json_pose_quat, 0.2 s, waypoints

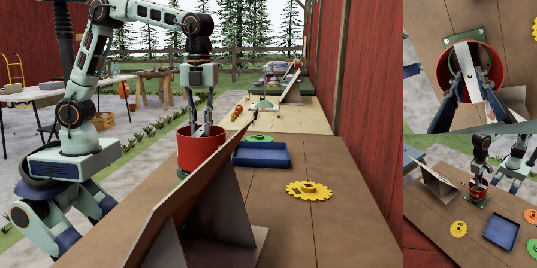R 520 -99 187, 0 0 -100, 100 0 0, 26. Base. Camera 762 -947 417, -26 93 -27, 96 27 -2
{"arm": {"position": [0.520, -0.099, 0.187], "rotation": [0.002, 0.707, 0.707, 0.002], "gripper": 0.026}, "base": [0.000, 0.000, 0.000]}

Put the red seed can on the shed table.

{"arm": {"position": [0.521, -0.098, 0.235], "rotation": [0.001, 0.704, 0.710, 0.001], "gripper": 0.000}}
